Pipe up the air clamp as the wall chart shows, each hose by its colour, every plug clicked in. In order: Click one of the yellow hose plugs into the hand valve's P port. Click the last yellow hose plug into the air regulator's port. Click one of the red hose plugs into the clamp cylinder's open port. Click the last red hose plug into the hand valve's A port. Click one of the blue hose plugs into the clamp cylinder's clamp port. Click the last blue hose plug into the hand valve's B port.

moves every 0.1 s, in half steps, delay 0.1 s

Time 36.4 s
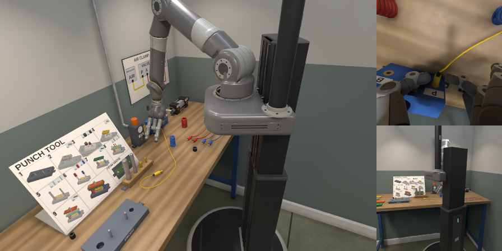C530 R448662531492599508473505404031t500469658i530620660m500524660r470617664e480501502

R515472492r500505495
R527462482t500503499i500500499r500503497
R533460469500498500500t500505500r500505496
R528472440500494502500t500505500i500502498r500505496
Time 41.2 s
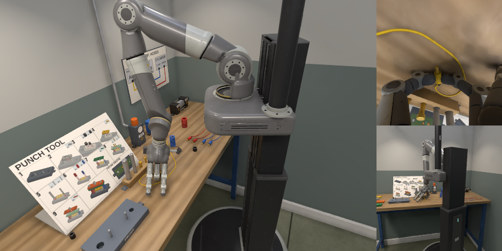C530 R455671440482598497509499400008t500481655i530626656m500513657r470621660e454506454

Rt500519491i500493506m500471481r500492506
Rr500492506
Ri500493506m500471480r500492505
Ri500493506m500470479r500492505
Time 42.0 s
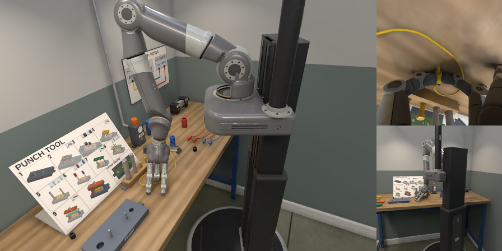C530 R455671440481598496509498400007t500483655i530624658m500513659r470609669e454506455

R500490502
R501476504506502501500i500492506r500492505
R505472505504510501500i500492506r500494503
R507476505502518500500t500514492i500492506m500473481r500496502e511478496
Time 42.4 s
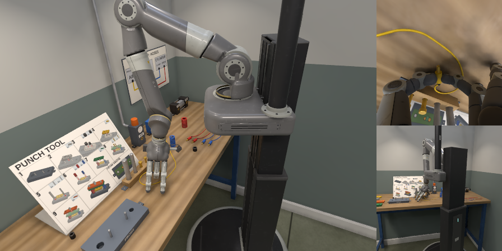C530 R455667440481598498508499400006t500484655i530616664m500513659r470602673e455503454

R512488512502530500500t500511494i500492505m500478485r500495502e506490503
R515498519502540500500i500492505r500496502
R518500517500542500500t500513493i500492505m500475483
R518500515500542500500t500515491i500492505m500472479r500497501
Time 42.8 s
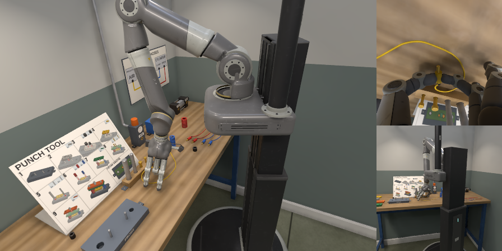C530 R458665443481598503482500402007t500483656i530607670m500513659r470597676e457500454

R518500517500544500500t500517490i500492505m500470477r500499500
R518500517500542500500i500493503r500499500
R516500517500538498500t500519489i500496502m500468476e500504514
R514502514500532498500i500497501
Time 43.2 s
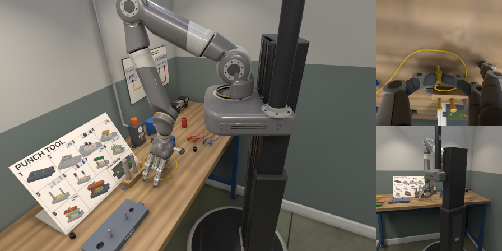C530 R462665447483598509452500413006t500483656i530598675m500513659r470594676e457501456

R509510507500520500500i500497501
R506520503500510500500
R502524502
R498528502
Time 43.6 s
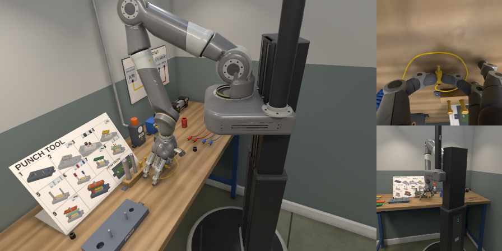C530 R464667448484598509440498420006t500484656i530599674m500513659r470594676e456503460

R496526499
hold
hold
hold
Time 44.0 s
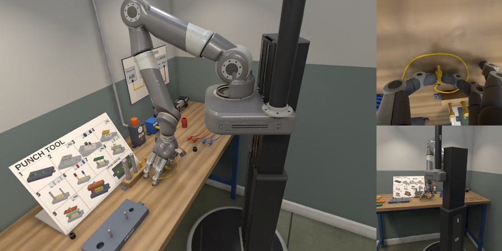C530 R464668449482598505440493420006t500484656i530600673m500513659r470594676e456506468

R496516499515502494500t500515492i500496502m500474483
R496518499t500505497i500499501m500490495
Rt500499500i500499500m500500501
R498516500t500498500i500498501m500501500
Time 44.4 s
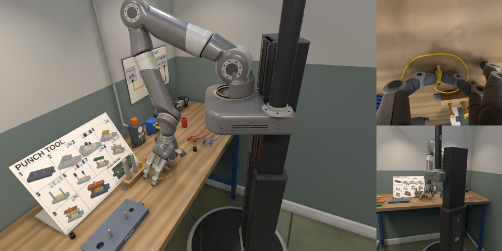C530 R464669448482598506440494420007t500483656i530603672m500514660r470594676e456507468

Rt500497500m500502499
Rt500496500i500498502m500503499
Rt500491501i500507497m500509499r500515492
Rt500494501i500514491m500508500r500517491
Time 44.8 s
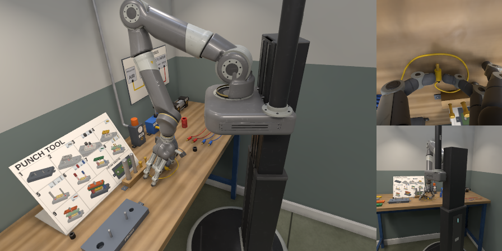C530 R464669449482598506440494420014t500480656i530606670m500517660r470595676e456507467

Ri500511493m500505500r500520488
Rt500499501i500511492r500516489
R500500500i500509493r500513490
R500482500i500509491r500508493
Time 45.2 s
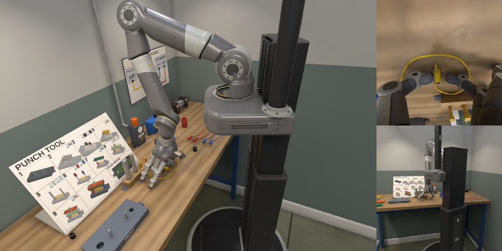C530 R464670449484598510439498421026t500474657i530623658m500523660r470618663e454508463

R498460498i500504496
R491440491i500499500r500502498
R484428483i500499500e549416457
R478420474i500501499r500501499e563406449
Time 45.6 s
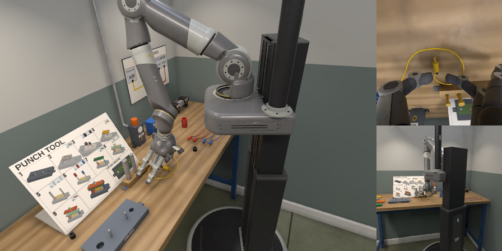C530 R462660447485598511439500420026t500474658i530624658m500523660r470624658e459498456

R474412472i500504496e579402423
R478426474e571422424
R487456482i500503497e545456448
R491478493i500504497e526480466
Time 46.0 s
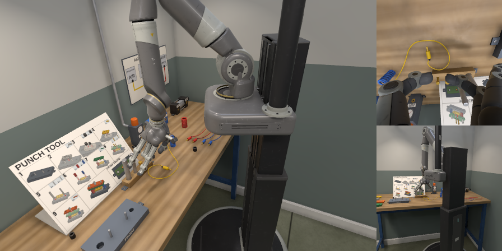C530 R458643441484598511439500420026t500474658i530623659m500523660r470624657e474478442

R490484498
R493482495i500502498
R495480493
R495480493
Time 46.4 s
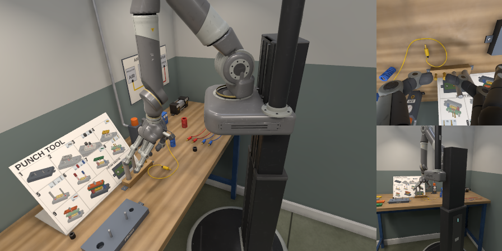C530 R456639440485598511439500420026t500474658i530625656m500523660r470624657e480474436

R495482495
R495482495
R493482493
R495482493
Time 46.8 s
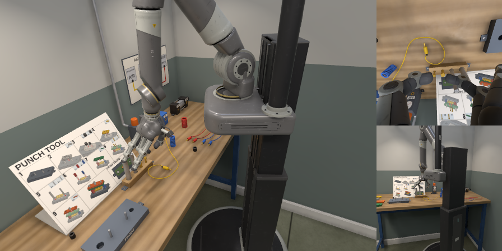C530 R455634439485598511439500420026t500474658i530625657m500523660r470624657e486470427

R493480493
R491476491
R490472488
R492470489
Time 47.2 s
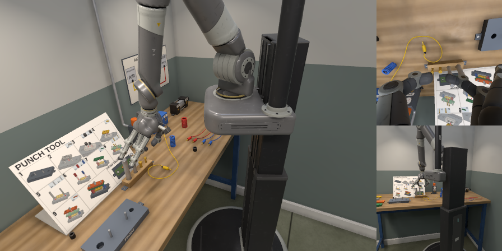C530 R453629436485598511439500420026t500474658i530625657m500523660r470624657e494469413

R491470491
R491470493e536492479
R491470491e532490491
R489470490e532490491
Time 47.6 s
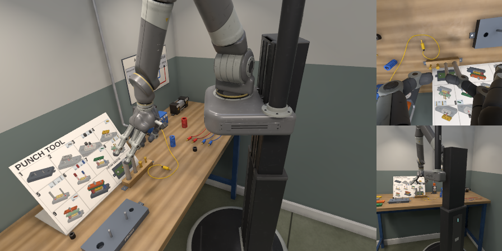C530 R451622434485598511439500420026t500474658i530625657m500523660r470624657e503468404

R486458486e542488492
R479432476e560478505
R474416470e568470519
R477428478500510500500e551482508
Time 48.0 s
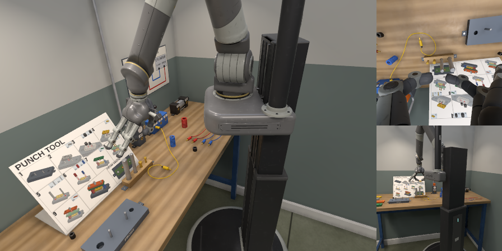C530 R447610430485598511439500420026t500474658i530625657m500523660r470624657e514464405

R483454489500524500500e529500484
R494494499502540498500e502518460
R506528511502554498500
R513544518500560500500
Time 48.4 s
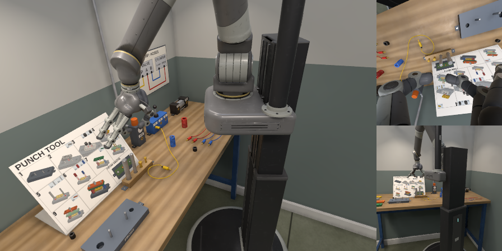C530 R445603428488598515423500437026t500474658i530625657m500523660r470624657e521463402

R515544519500560500500e469544440
R515542521500560500500e467548442
R515542519500560500500e463546452
R515544519500560500500e460546457
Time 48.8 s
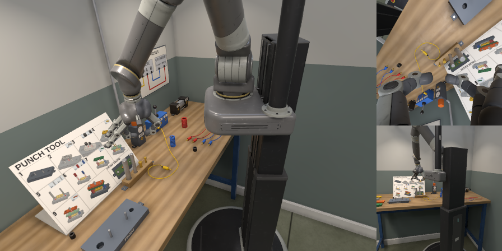C530 R449613433496598519402500479026t500474658i530625657m500523660r470624657e514473389

R515544519500558500500e459548463
R515542519500558502500e460550469
R515542521500560502500e457550475
R515542521498560500500e455550479
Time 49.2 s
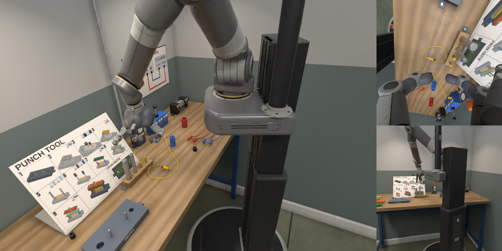C530 R452623437505598519403500526026t500474658i530625657m500523660r470624657e505485380

R513542518498558500500e454550485
R513542518500558500500
R517542519500558500500
R517542519500560500500
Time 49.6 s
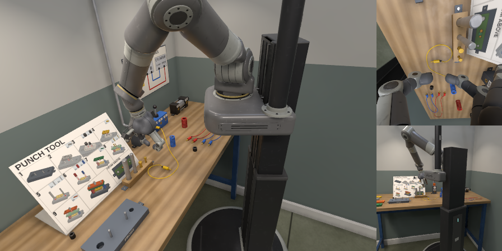C530 R455633441513598514425500566026t500474658i530625657m500523660r470624657e495496376

R515542519500560502500
R515544519500558502500e455550501
R517542519500558500500
R517542519500560500500
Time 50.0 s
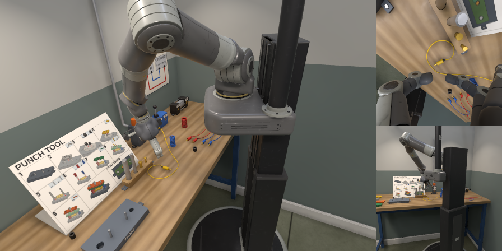C530 R459642445518598507463500593026t500474658i530625657m500523660r470624657e484507376

R515542519500560500500
R515542519500558500500
R516542517500552502500e463546516
R510542512500536502500
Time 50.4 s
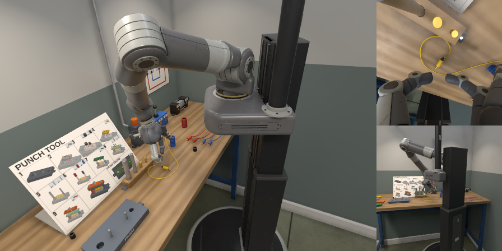C530 R463652449520598498509500600026t500474658i530625657m500523660r470624657e474518379

R505542505500516500500
R502528500500504500500
hold
hold
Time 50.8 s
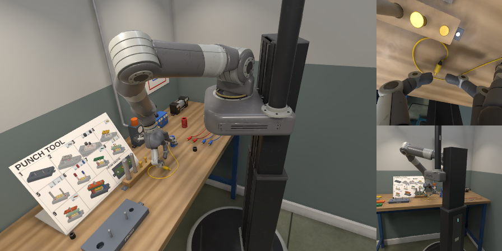C530 R464659450519598496521500598026t500474658i530625657m500523660r470624657e469526381

hold
hold
R500516502500498500500
R500534502500496500500
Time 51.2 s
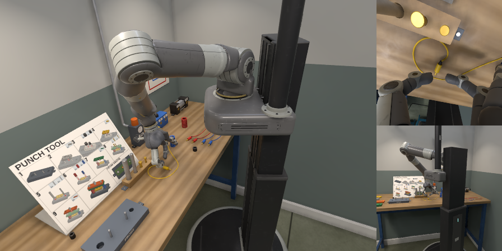C530 R464660450519598496520500598026t500474658i530625657m500523660r470624657e469526381

R500538502500496500500
R502536500
R502528500
R500520500
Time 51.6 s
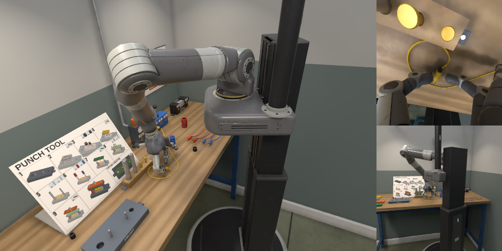C530 R464668450519598497518500598026t500474658i530625657m500523660r470624657e466532382

R500514500
R500512500
R500508500
Ri500499501
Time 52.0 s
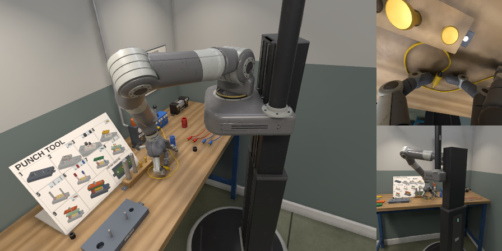C530 R464670450519598497518499598025t500475657i530626656m500523659r470624657e466535382

Rm500500501
hold
Rt500499502i500498502
Rm500501502
Rt500503502m500497502
R500508500t500504501i500499501m500496501
R500510500
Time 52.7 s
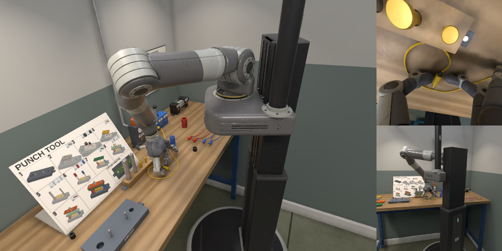C530 R464670450519598497518499598025t500475657i530625656m500523659r470624657e466535381

R500510500498498500500t500503501m500496501e498512498
Rm500496501
Rt500502501m500496501
Rt500502501m500496501
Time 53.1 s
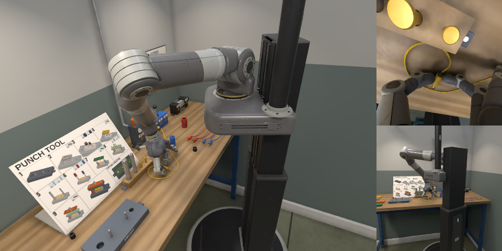C530 R464671450518598497518499598016t500479657i530626656m500518659r470624657e466536381

Rt500498501i500499501m500496501
Rt500505498i500497503m500490495r500497503
Rt500513493i500494505m500478487r500494505
Rt500520489i500490508m500471479r500493506
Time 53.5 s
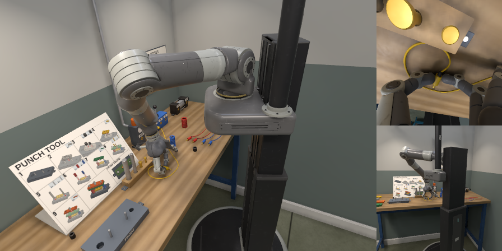C530 R464671450518598497518499598011t500479656i530626656m500514659r470624657e466536381

Ri500491508m500473481r500492506
Rt500521489i500493506m500472481r500492506
Ri500493506r500492506
Ri500489509r500492505
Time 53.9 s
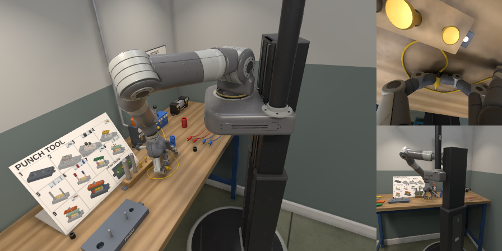C530 R464671450518598498518499598007t500482656i530625657m500512657r470615665e467536380

Ri500488510r500492505
Ri500488510r500492505e476480535
Ri500488510m500471480r500492505e465458557
Rr500492505e464454563
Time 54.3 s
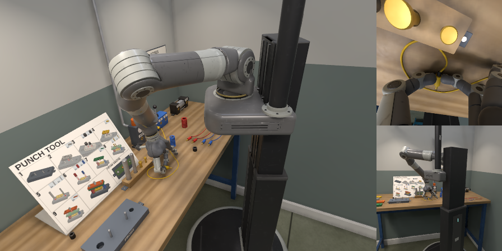C530 R464671451518598500517497598007t500482656i530621660m500512658r470607670e466534381

Re465458567
Ri500490508r500492505e464460573
Re466460576
Rr500493504e470464576
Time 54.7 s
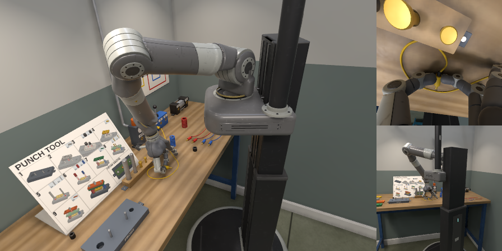C530 R464671451519598500517496598007t500482656i530621661m500512658r470606671e461524391

Ri500489508r500495503e471468578
Re473470581
R501502494e478468577
R501488494i500492506e489466559
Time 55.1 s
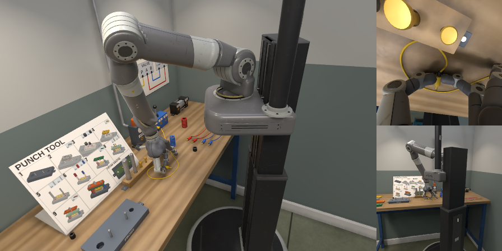C530 R464671451519598500517496598006t500483656i530621661m500512658r470606671e458516403

R500468498492498501500
R501446504494492501500t500520487i500492506
R506442515496480499500t500517489i500492505m500474483r500498501
R512460528498458500500t500514491i500492505m500478487r500496502
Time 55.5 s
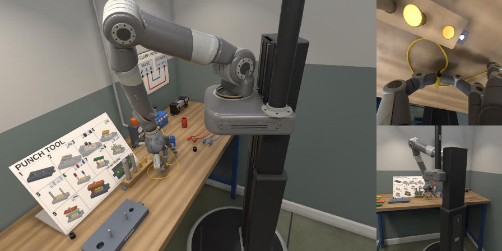C530 R464664451518598498514499599006t500483657i530613667m500512658r470601674e459507409

R512476538500440500500t500514492i500492505m500479488r500497501
R515480543500434500500t500516490i500492505m500476485
R517480545500432500500t500518488m500473482r500499500
R515480545502432500500t500520486i500497501m500471479r500498501
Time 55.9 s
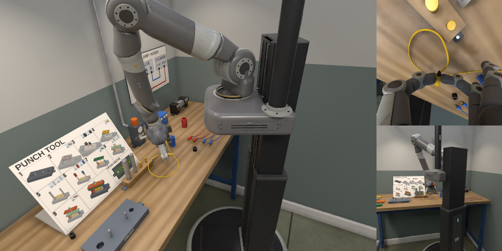C530 R467656459517598505474499597007t500482657i530603673m500512658r470598675e462498416

R511482544502434500500
R508484542500436500500t500522486m500469479r500498501
R503488543500436500500i500497501
R495492546500436502500
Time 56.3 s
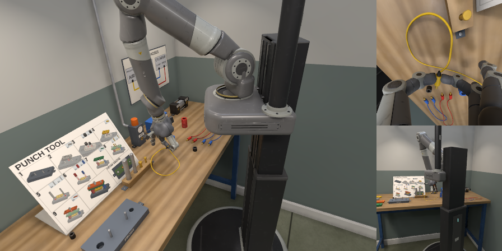C530 R469652468512598513429499571006t500483657i530599674m500512658r470596676e464489432

R489494545500434502500i500496502
R485498546500434502500
R481500546500434502500
R475500543500434502500
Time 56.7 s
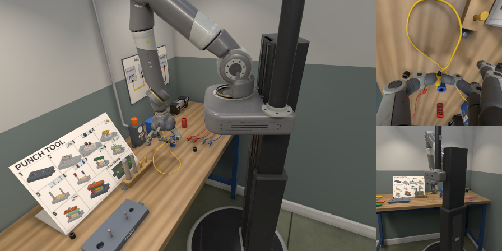C530 R467651479503598517404498527006t500483657i530595676m500513659r470595676e468485455

R474502538500434502500
R472504534500438502500
R471506528498442502500
R466506523498442502500
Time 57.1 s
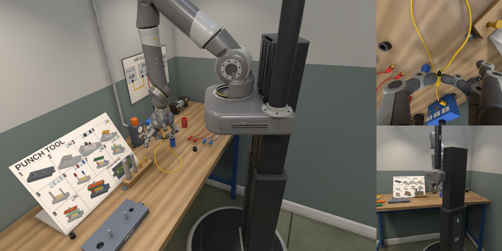C530 R461651487493599516403497476006t500483657i530595676m500513659r470595676e472485468

R464508521500442502500
R461508518500444502500
R461508516498444500500
R461508516498442500500
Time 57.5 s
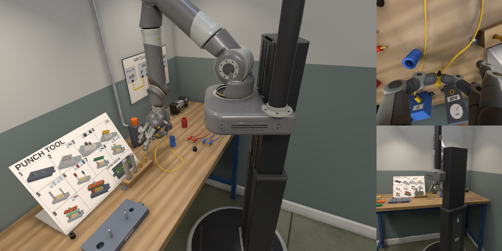C530 R452653492486599510423496436006t500483657i530595676m500513659r470595676e474487478

R461512516498446502500
R461518516498454502500
R465524515498466502500
R472530512500482502500
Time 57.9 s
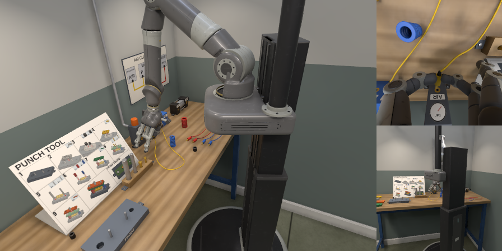C530 R444656495484599502456495410006t500483657i530595676m500513659r470595676e475492487

R482530509
R491516503t500519487i500498500m500471481r500498500
Rt500516490i500497501m500476486
Rt500513492i500495502m500481490r500496501
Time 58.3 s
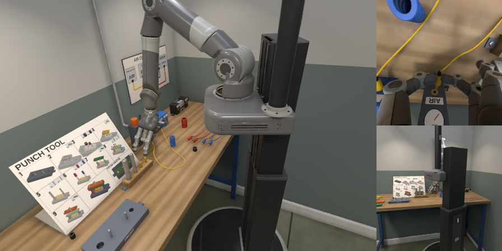C530 R439662497483599501464495407006t500483657i530594677m500513659r470595677e473497491

R500500500t500510494i500497501m500485493
Ri500501500r500499501
Rr500501500
hold
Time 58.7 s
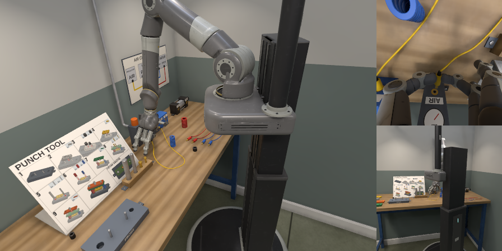C530 R439662497483599501463495407007t500483658i530592678m500513660r470592677e473497491

Rt500511493i500502499r500502499
R498498502
R491496509498500498500
R486496512499500496500
R488500510
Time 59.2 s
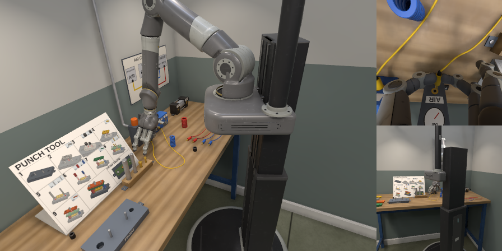C530 R438661498484599501463494407007t500483658i530594677m500513660r470594677e474497492

R489502506
R493504505
R493504503
R493502503
